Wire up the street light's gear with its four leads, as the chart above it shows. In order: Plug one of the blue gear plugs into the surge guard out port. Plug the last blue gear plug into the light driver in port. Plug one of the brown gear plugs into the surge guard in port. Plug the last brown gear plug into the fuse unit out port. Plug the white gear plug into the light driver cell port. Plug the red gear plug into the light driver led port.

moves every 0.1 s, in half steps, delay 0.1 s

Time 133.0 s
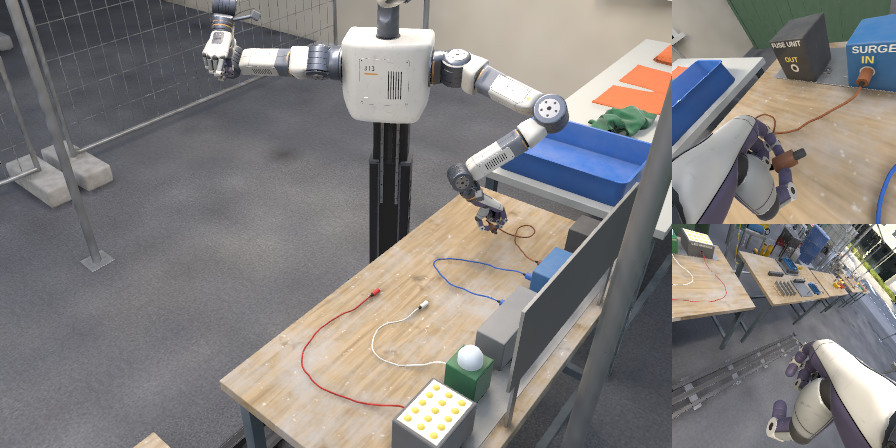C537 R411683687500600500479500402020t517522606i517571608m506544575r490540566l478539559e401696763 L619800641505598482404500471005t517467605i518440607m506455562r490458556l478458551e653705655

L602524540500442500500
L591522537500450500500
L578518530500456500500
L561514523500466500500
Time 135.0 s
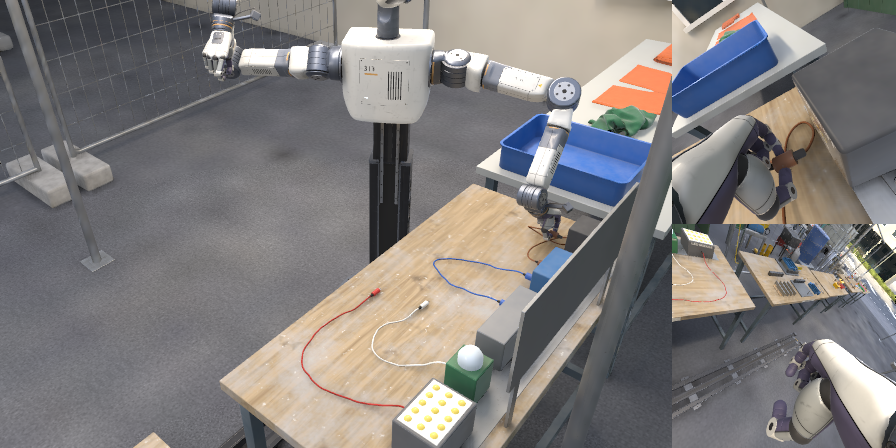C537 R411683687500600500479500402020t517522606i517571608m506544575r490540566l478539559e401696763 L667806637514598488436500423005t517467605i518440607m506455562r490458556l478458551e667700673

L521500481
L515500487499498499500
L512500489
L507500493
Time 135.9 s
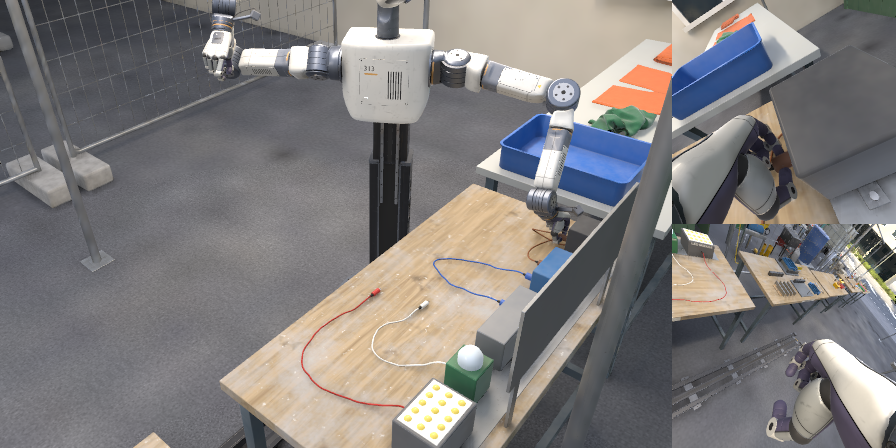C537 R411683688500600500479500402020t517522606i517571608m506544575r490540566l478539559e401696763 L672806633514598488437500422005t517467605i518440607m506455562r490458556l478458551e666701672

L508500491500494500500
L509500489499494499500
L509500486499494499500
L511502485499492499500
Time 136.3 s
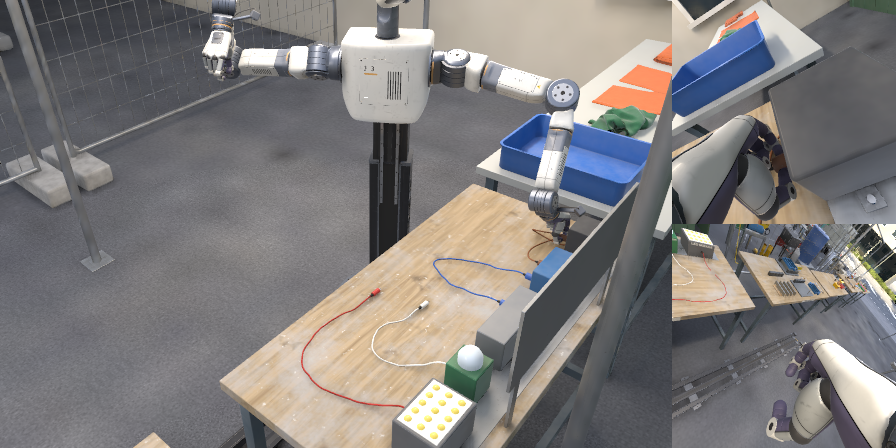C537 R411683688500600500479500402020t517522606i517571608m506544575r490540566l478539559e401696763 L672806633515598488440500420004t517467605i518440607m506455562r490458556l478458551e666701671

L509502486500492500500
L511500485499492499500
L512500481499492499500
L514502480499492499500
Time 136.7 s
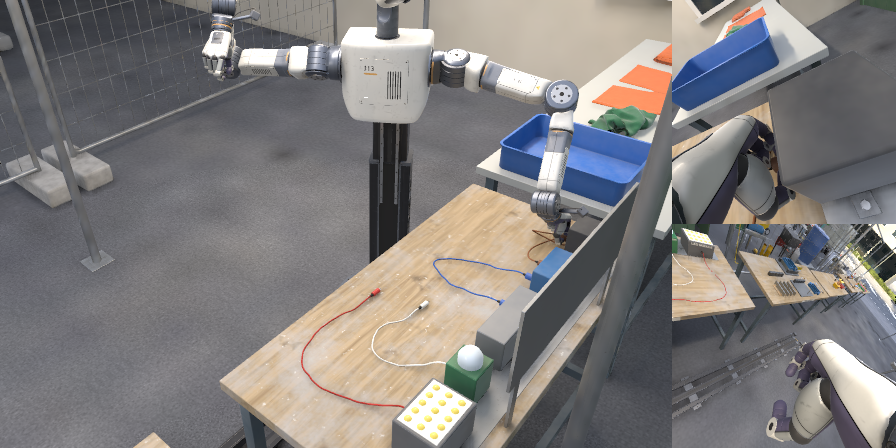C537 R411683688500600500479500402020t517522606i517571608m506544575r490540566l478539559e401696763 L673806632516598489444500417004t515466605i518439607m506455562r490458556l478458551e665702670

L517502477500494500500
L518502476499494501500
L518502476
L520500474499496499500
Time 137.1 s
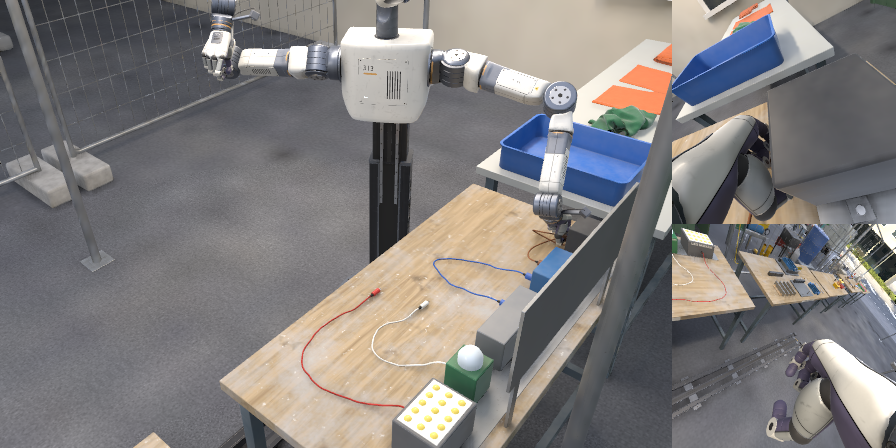C537 R411683688500600500479500402020t517522606i517571608m506544575r490540566l478539559e401696763 L673806631517598490449500414003t513464604i518438608m506455562r490458556l478458551e664702668

L518500476
hold
hold
L515500478502502506500
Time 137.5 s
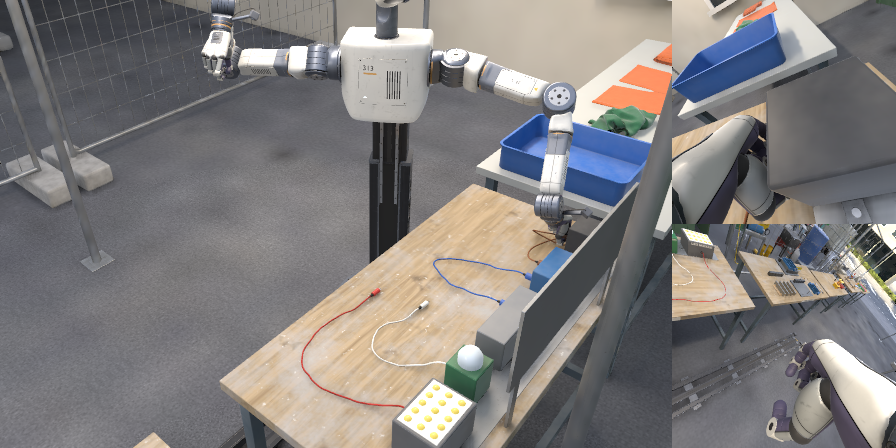C537 R410683689500600500479500402020t517522606i517571608m506544575r490540566l478539559e401696763 L674806630519598490451500413003t512464603i518437609m506454562r490458556l478458551e663703668

L514500480505500509500
L514500480504494507500
L513500478501488501500
L510502481495490494500
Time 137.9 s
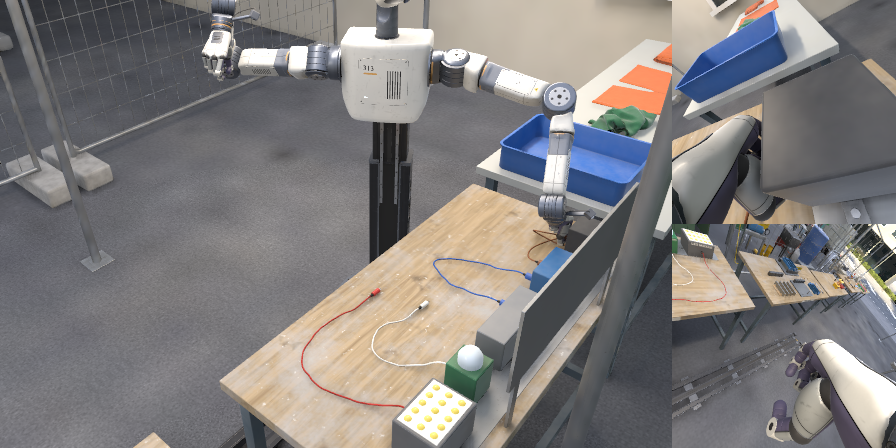C537 R411683688500600500479500402020t517522606i517571608m506544575r490540566l478539559e401696763 L674806630515599492453500412002t512463603i518437609m506455562r490458556l478458551e663703667

L508502482489496488500
L509502484488506487500
L509502484492514491500
L511502485499520499500
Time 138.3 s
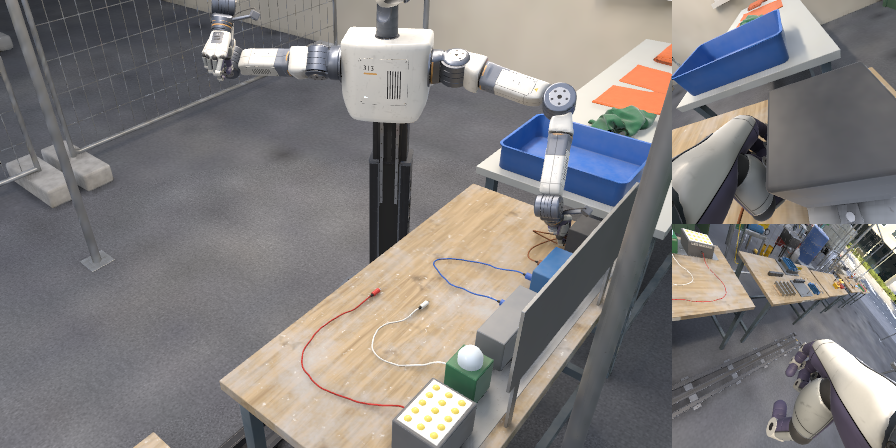C537 R411683688500600500479500402020t517522606i517571608m506544575r490540566l478539559e401696763 L674806630522597487455499411002t512463603i518437609m506454562r490458556l478458551e663703668

L509502486504520504500
L509500486509512510500
L509498484512502513500
L509498484511494512500
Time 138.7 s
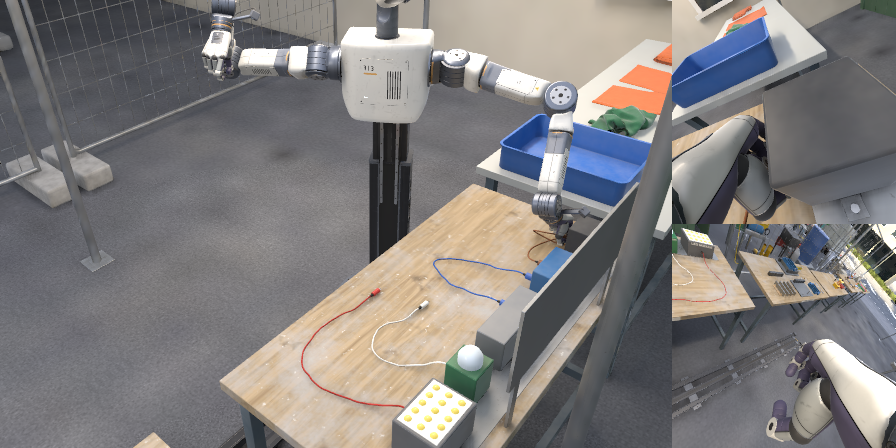C537 R411683688500600500479500402020t517522606i517571608m506544575r490540566l478539559e401696763 L674806630518598488445500416003t513463603i518437609m506455562r490458556l478458551e664702669

L508498482507488507500
L508498482501486501500t508479488i507528479r500499500
L507500483496488496500
L507500483493494493500
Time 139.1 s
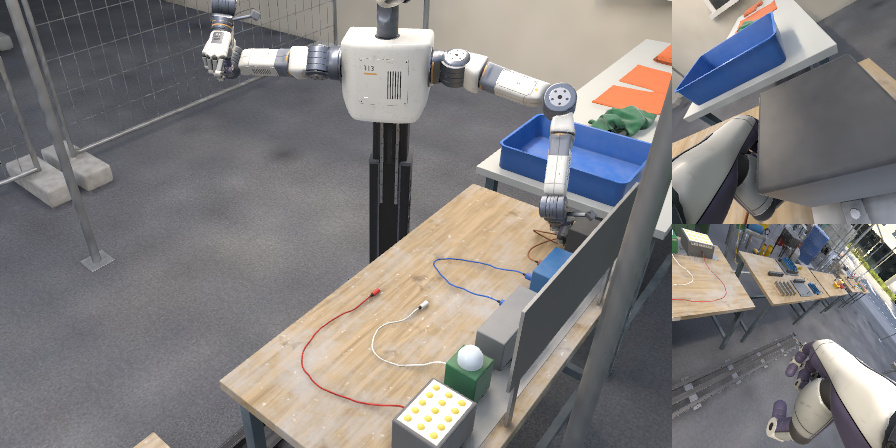C537 R411683688500600500479500402020t517522606i517571608m506544575r490540566l478539559e401696763 L675806630515599493452501412002t512463603i518437609m506455562r490457556l478458551e663703667

L507500483492498494500
L507502483493504495500
L507502483496508496500
L507502483500506500500
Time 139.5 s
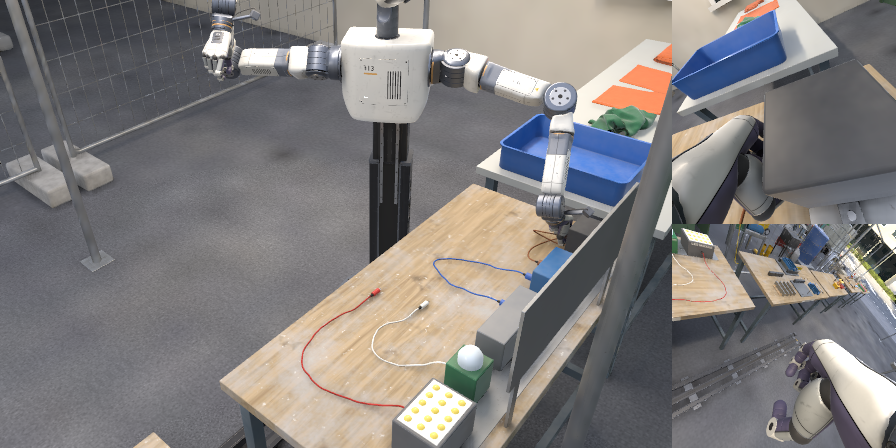C537 R411683688500600500479500402020t517522606i517571608m506544575r490540566l478539559e401696763 L675806630520597488452499412002t511463603i518437609m506454562r490457556l478458551e663703668

L507500483504502504500
hold
hold
hold
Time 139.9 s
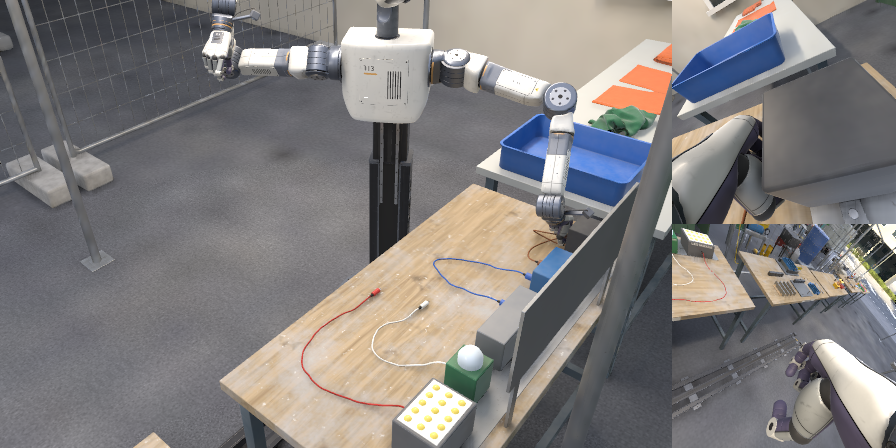C537 R411683688500600500479500402020t517522606i517571608m506544575r490540566l478539559e401696763 L675806630518598490451500413002t512463603i518437609m506454562r490457556l478458551e663703668

L504500486
L501500489
hold
L501500489
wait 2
L499500493500506500500
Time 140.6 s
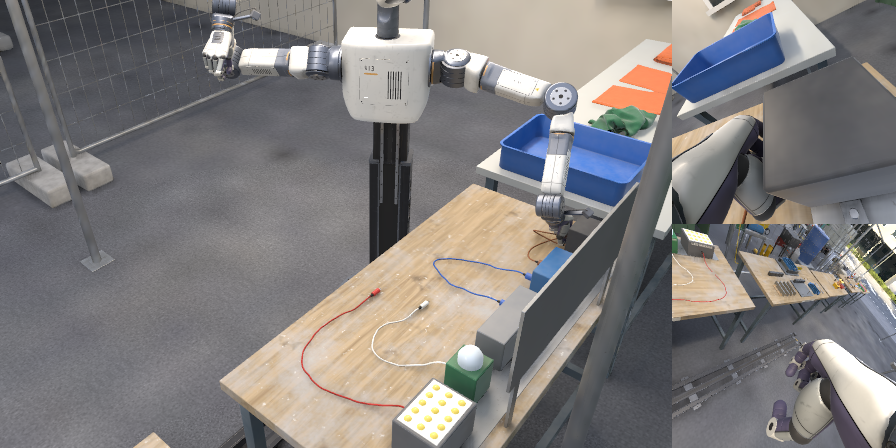C537 R411683688500600500479500402020t517522606i517571608m506544575r490540566l478539559e401696763 L674806630518598489451500413002t512463603i518437609m506455562r490457556l478458551e664703668

L496500496500512500500
L493500498500516500500
L494500500499514501500
L494500500
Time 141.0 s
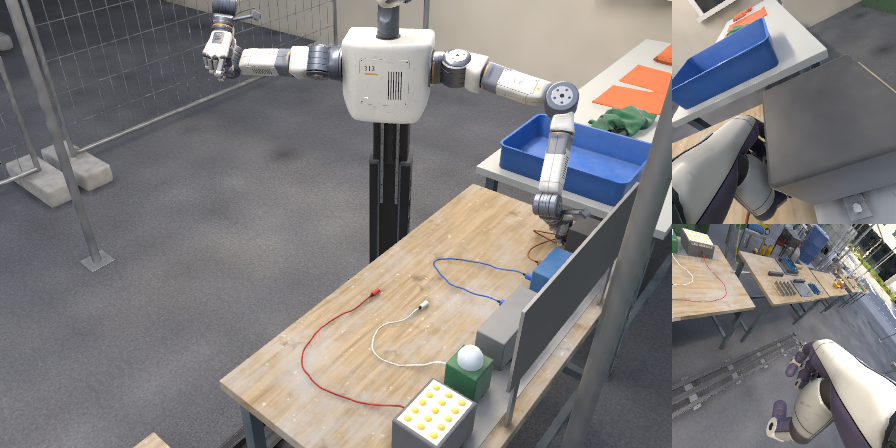C537 R411683688500600500479500402020t517522606i517571608m506544575r490540566l478539559e401696763 L674807630518598488444500417003t514464603i518438609m506455562r490457556l478458551e664702669

hold
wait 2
Lt502489495i503516492
L496498498t500500501i500501500
Lt500502501i500498500
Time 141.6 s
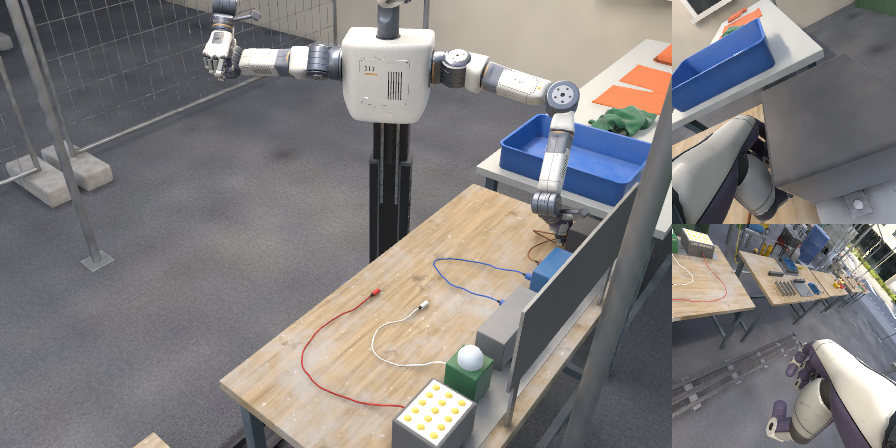C537 R411683688500600500479500402020t517522606i517571608m506544575r490540566l478539559e401696763 L674807630517598487442499418003t515464603i518438609m506455562r490457556l478458551e665702670

Lt500504500i500497499
Lt500511500i499492498m500501503r500501502l500501501
Lt501512502i499493498m500502507r500500504l500501503
Lt502508502i499494498m500502507r500502506
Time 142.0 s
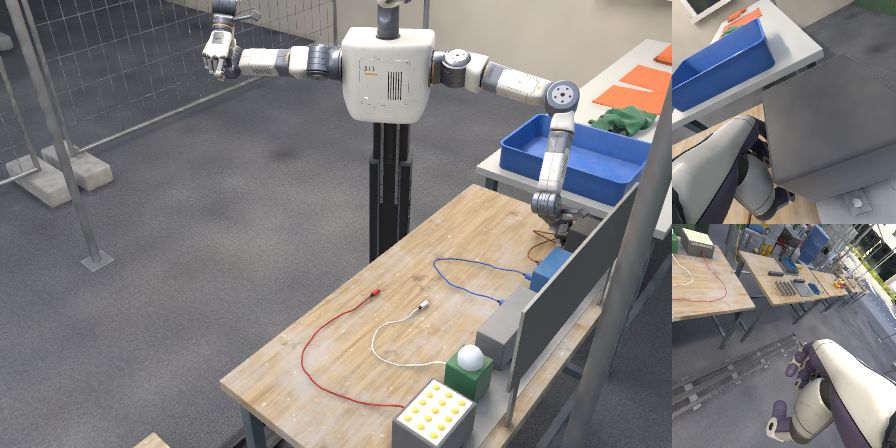C537 R411683687500600500479500402020t517522606i517571608m506544575r490540566l478539559e401696763 L674806630517598487442499418008t514467604i517433609m506455562r490457556l478458551e665702670

L499496501t502503502i500499500m500501507r500501503l501502506
L493482507i500501500m500500503r500500502l501500503e505484506
L487464512501502499500m500499504r500500502l500499503
L475442517i500501500l500500502
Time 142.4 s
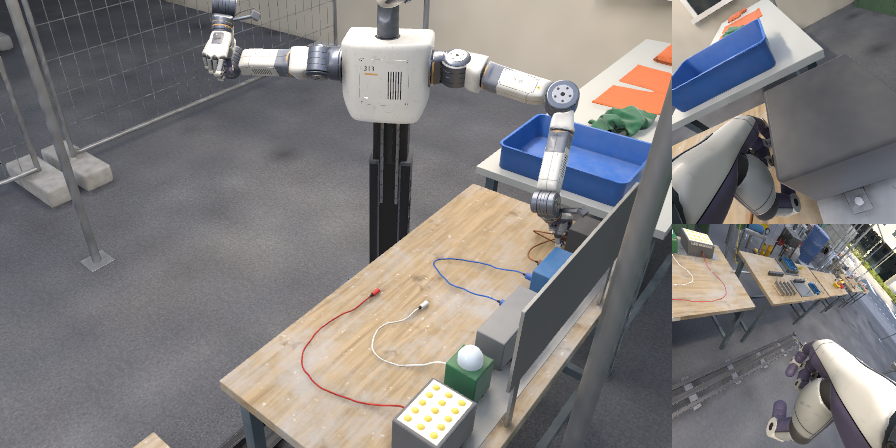C537 R411683687500600500479500402020t517522606i517571608m506544575r490540566l478539559e401696763 L673805631517598487442499418020t516477606i517427608m506457571r490459562l478461557e665701671

L465428523501506501500i500501500r500500502l501501503
L445418519501518501500m500500501r500500502
L430418511501530501500
L420428491503544500500r500501501
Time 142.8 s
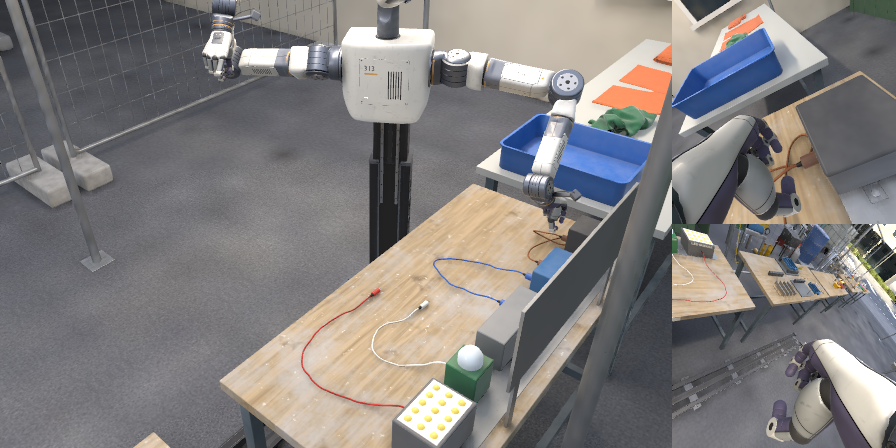C537 R411683687500600500479500402020t517522606i517571608m506544575r490540566l478539559e401696763 L667794634516598487440499420020t516477606i517429608m506456574r490459564l479461559e670696678

L421444477503552500500r500501501
L421456466503558500500
L424462463504558502500
L426462462504560502500
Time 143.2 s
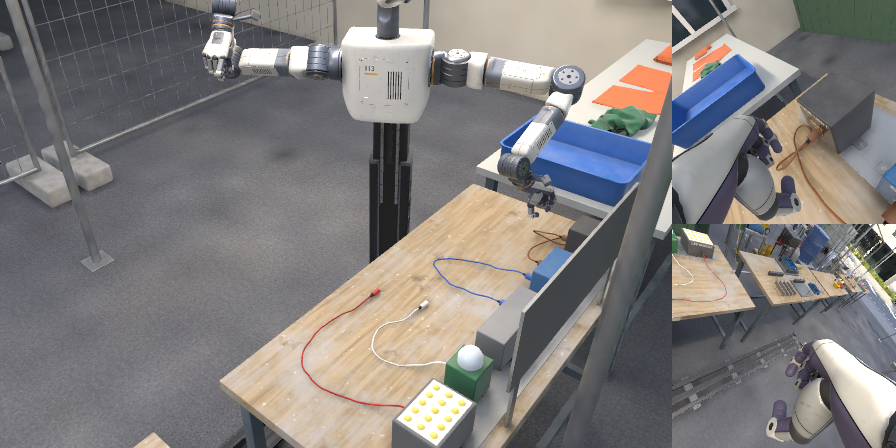C537 R411683687500600500479500402020t517522606i517571608m506544575r490540566l478539559e401696763 L650779631510598484415500447020t516477606i517429608m506456574r490460566l479461560e670694679

L429462462504558502500
L429464462501558501500
L426464462501558501500e488486471
L427464463503558500500e486484472
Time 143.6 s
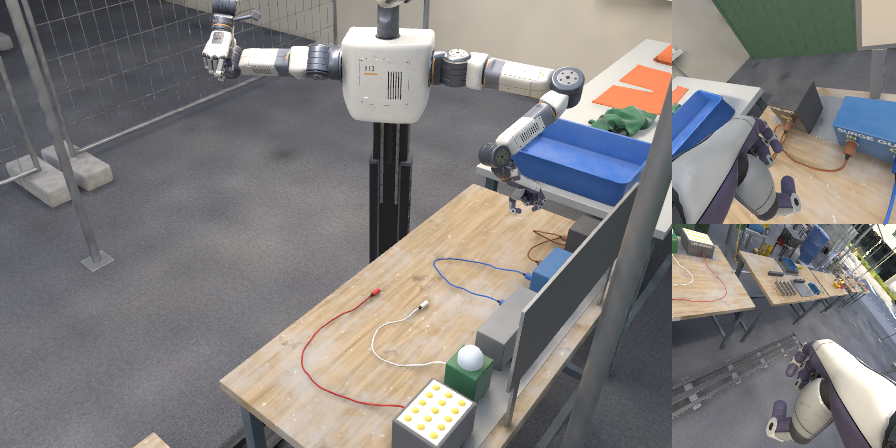C537 R411683688500600500479500402020t517522606i517571608m506544575r490540566l478539559e401696763 L635771623503599484401500486020t516477606i517429608m506456574r490460566l479461560e668694674

L427462460503558500500
L427464460503558500500
L426462462503558500500
L427464463501558499500
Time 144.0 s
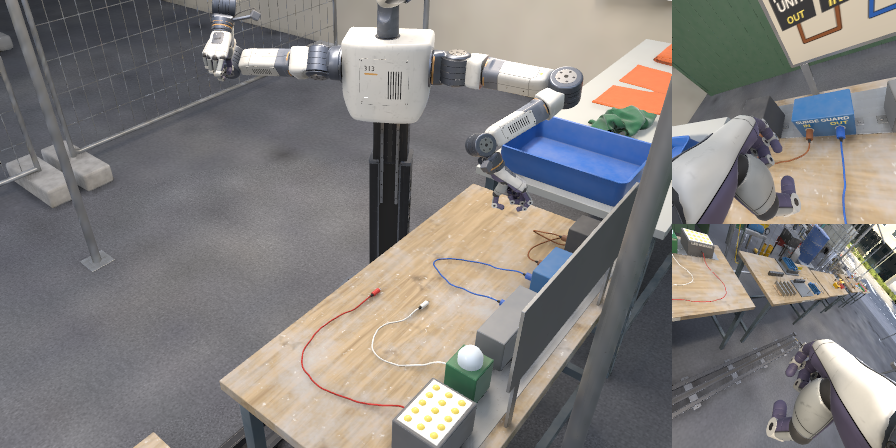C537 R411683687500600500479500402020t517522606i517571608m506544575r490540566l478539559e401696763 L619764615496599486404500526020t516477606i517429608m506456574r490460566l479461560e664691668

L429464462501558499500
L427464460501558499500
L429462462503558497500
L430464463503556497500
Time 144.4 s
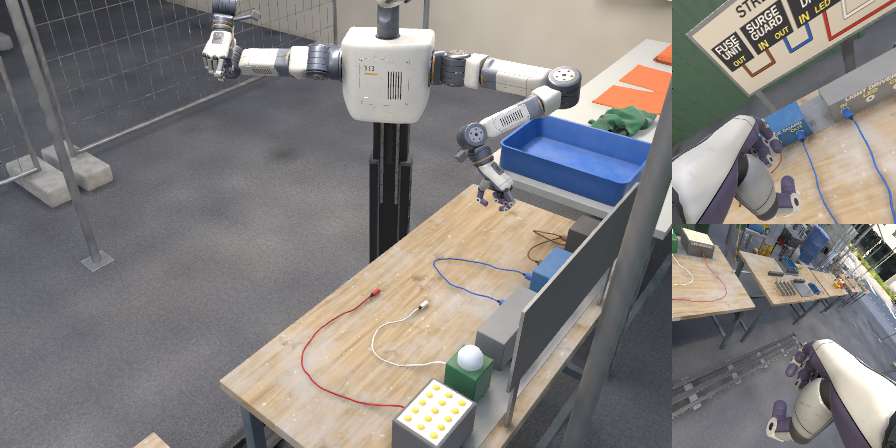C537 R411683687500600500479500402020t517522606i517571608m506544575r490540566l478539559e401696763 L606757609493599490419500559020t516477606i517429608m506456574r490460566l479461560e661689663

L435466466503552500500
L445472471501544501500
L455478476500536500500e488484487
L466482482500526500500
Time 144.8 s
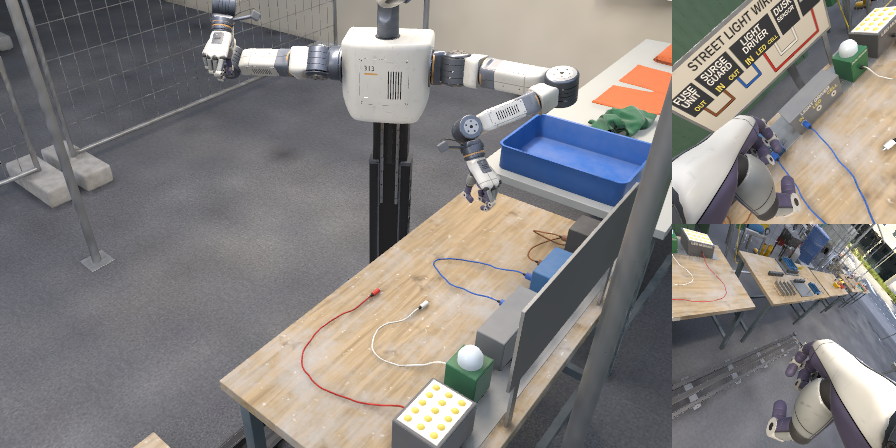C537 R411683687500600500479500402020t517522606i517571608m506544575r490540566l478539559e401696763 L591750601491599495450500586020t516477606i517429608m506456574r490460566l479461560e658686659

L478488487500518500500
L488494492
hold
L500500500500500500500
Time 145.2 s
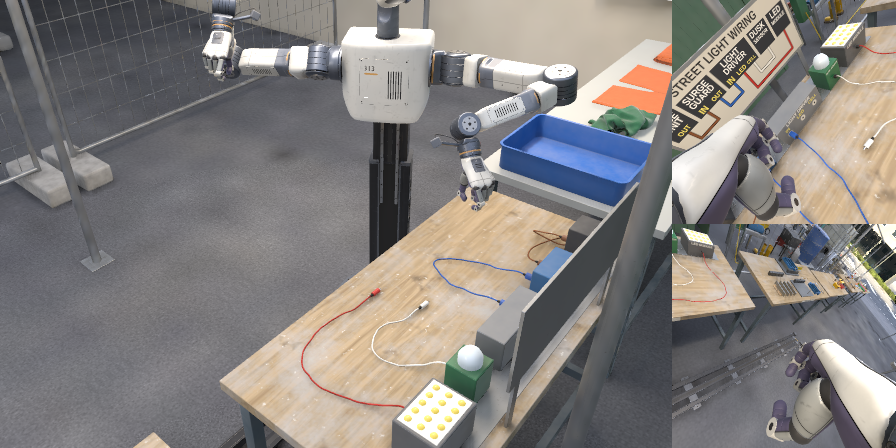C537 R411683687500600500479500402020t517522606i517571608m506544575r490540566l478539559e401696763 L586747598491600497462500593020t516477606i517429608m506456574r490460566l479461560e656684657

hold
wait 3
B500500504
B500500510
B500500519
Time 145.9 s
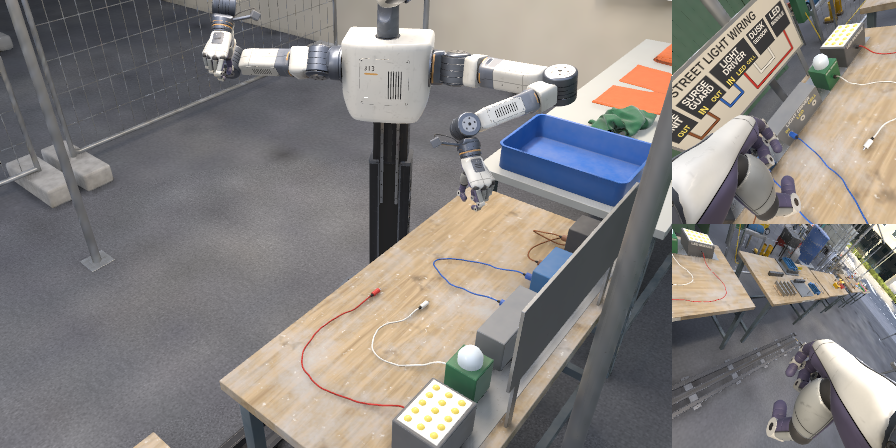C537 R411683687500600500479500402020t517522606i517571608m506544575r490540566l478539559e401696763 L586747598491600497462500593020t516477606i517429608m506456574r490460566l479461560e656684657

B500500527
B500500534
B500500541
B500500549
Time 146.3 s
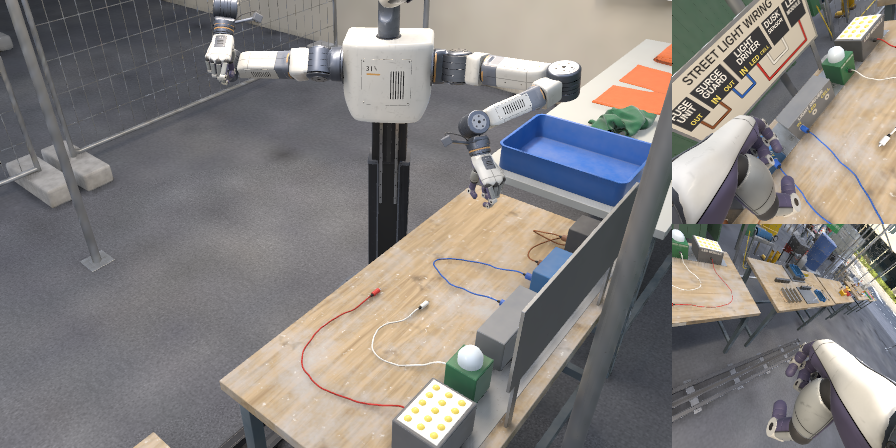C537 R415683678500600500486500401020t517522606i517571608m506544575r490540566l478539559e400696753 L596747602491600496456500590020t516477606i517429608m506456574r490460566l479461560e662684666

B500500555
B500500561
B500500567
B500500572
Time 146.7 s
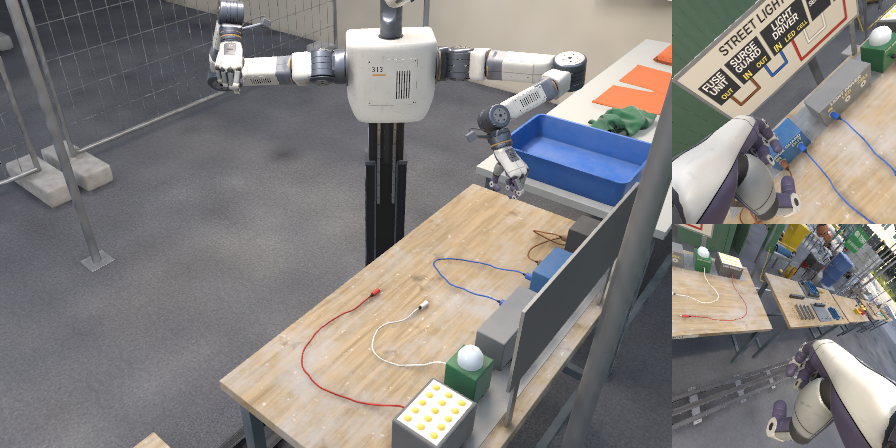C537 R426683660500600500501500400020t517522606i517571608m506544575r490540566l478539559e400696732 L616747612492600495443500582020t516477606i517429608m506456574r490460566l479461560e672684685

B500500577
B500500580
B500500583
B500500586
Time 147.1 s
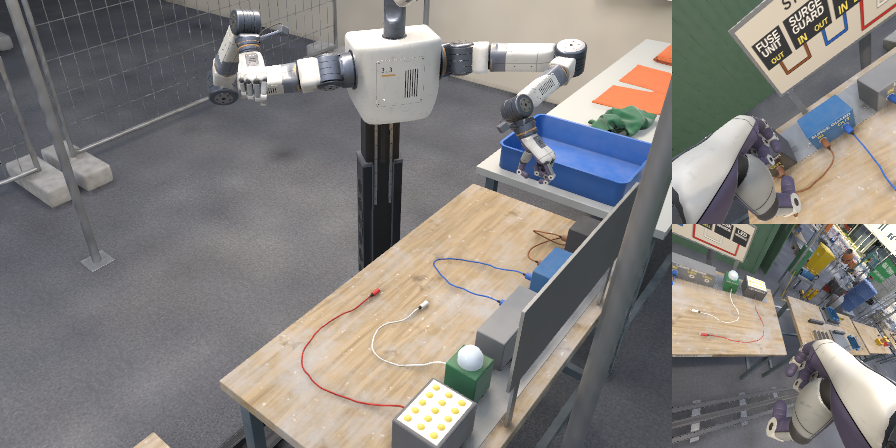C537 R446683638500600500523500403020t517522606i517571608m506544575r490540566l478539559e405696702 L642747631493600493427500568020t516477606i517429608m506456574r490460566l479461560e681684714

B500500588
B500500589
B500500589
B500500588
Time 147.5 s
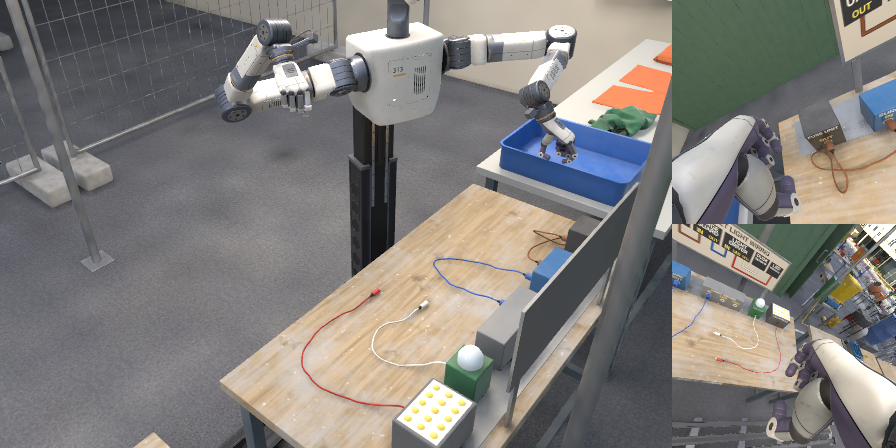C537 R475683617500600500546500411020t517522606i517571608m506544575r490540566l478539559e419696670 L666747660495600492412500547020t516477606i517429608m506456574r490460566l479461560e683684750

B500500588
B500500586
B500500583
B500501580
